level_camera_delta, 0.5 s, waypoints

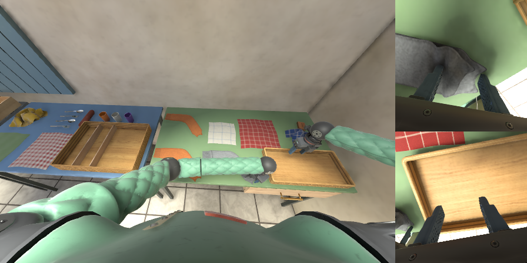R 588 704 386, 0 100 0, 100 0 0, 58. L 345 852 287, -3 100 5, 55 6 -83, 58. Base. Head 0 52. Camera 1667, 0 79 61, 100 1 0

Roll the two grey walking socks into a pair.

R500500500 L497502504501500501488 B500500500
